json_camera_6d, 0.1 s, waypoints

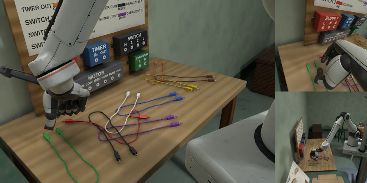R -258 94 726, -29 83 48, 8 -48 88, 10, tips 25 44 155, 25 90 157, 8 62 105, -14 57 94, -30 55 84. Base. Camera 497, -4 -88 -48
{"arm": {"position": [-0.258, 0.094, 0.726], "rotation": [-0.955, -0.289, -0.069, 0.081, -0.475, 0.876], "gripper": 0.010, "thumb": [0.025, 0.044, 0.155], "index": [0.025, 0.090, 0.157], "middle": [0.008, 0.062, 0.105], "ring": [-0.014, 0.057, 0.094], "little": [-0.030, 0.055, 0.084]}, "base": [0.000, 0.000, 0.000]}

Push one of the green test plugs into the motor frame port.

{"arm": {"position": [-0.274, 0.108, 0.721], "rotation": [-0.852, -0.497, 0.166, 0.423, -0.465, 0.778], "gripper": 0.011, "thumb": [0.025, 0.043, 0.155], "index": [0.025, 0.089, 0.156], "middle": [0.009, 0.061, 0.105], "ring": [-0.014, 0.057, 0.094], "little": [-0.030, 0.056, 0.083]}, "base": [0.000, 0.000, 0.000]}
